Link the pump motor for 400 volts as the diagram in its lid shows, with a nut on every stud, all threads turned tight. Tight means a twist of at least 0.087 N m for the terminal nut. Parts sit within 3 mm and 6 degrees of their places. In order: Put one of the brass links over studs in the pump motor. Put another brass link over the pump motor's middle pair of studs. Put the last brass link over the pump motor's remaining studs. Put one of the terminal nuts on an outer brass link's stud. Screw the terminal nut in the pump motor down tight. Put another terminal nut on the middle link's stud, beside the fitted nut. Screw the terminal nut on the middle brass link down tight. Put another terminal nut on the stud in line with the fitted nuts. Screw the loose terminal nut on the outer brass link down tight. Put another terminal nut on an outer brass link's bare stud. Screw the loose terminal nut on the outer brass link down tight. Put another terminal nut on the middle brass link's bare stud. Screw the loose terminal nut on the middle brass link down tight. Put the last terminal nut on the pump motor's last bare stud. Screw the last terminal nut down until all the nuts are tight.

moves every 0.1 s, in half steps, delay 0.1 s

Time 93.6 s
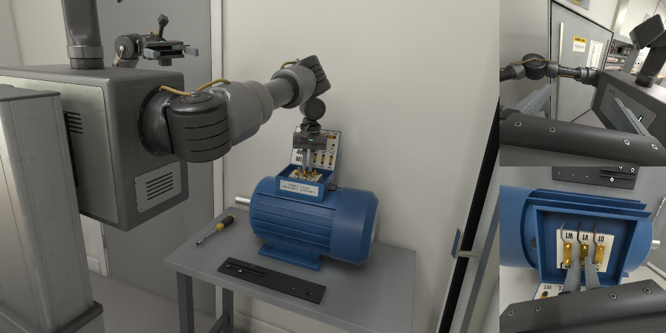C519 R550597533500600500409500542009e534515475 L448502503553507415415506448110e370548559

R500498500500616500500
R500498500500608500506
R500498500500572500500
R500498500500522500500
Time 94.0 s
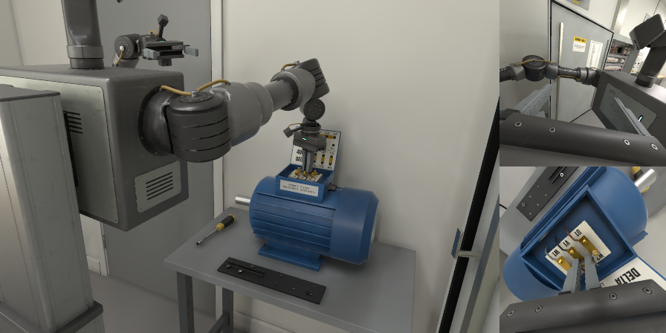C519 R550597533500600500450500586010e533518476 L448502503553507415415506448110e370548559

R500498500502462501500e501488498
R498500499500412500500
R501500498500388500500
R500500500500384500500e499476496
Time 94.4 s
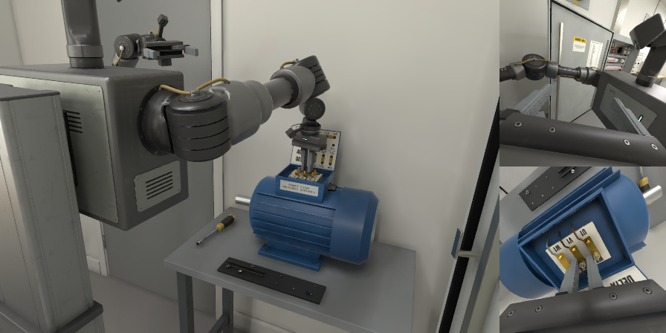C519 R550597534500600500409500542015e533515475 L448502503553507415415506448110e370548559

R501500498500386500500
R498500499500386500500
R500500500500386500500e501496498
R500498500500384500500e500502500
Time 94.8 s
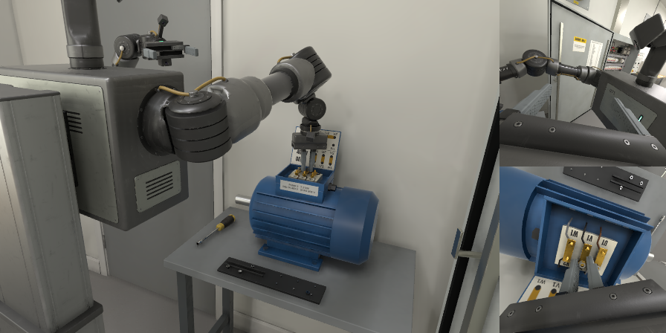C519 R550597534500600500404500472015e533511474 L447502503553507415415506448110e370548559

R501500498500384500500e502502499
R500498500500384500500e500500500
R500500500500386500500e497502503
R500500500500386500500e498498501
